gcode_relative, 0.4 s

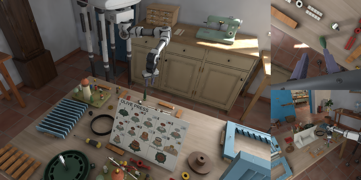R 715 -206 160, -1 0 -100, -43 -90 1, 36. Base. Camera 1358 -1027 972, -53 55 -64, 71 70 2

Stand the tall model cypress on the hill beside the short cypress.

G91 G1 X-13.3 Y-12.8 Z-11.5 A0.0 B0.1 C-1.1 S35.9
